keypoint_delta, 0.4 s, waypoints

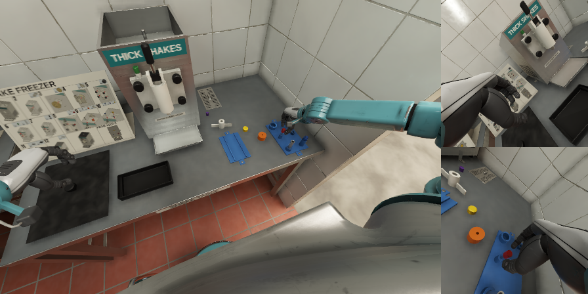R 285 548 482, 0 100 0, -10 0 100, 18, tips 15 23 124, 15 69 125, 7 44 74. L -392 377 186, -6 95 31, 17 31 -93, 36, tips 16 -21 124, 24 -72 125, 6 -72 125. Base. Camera 1345, 0 82 57, 100 0 0

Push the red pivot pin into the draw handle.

R500510501499501504500501495t500501500i500500500m499500501 L500500500501502496499499504t500500500m500500500 B500500500
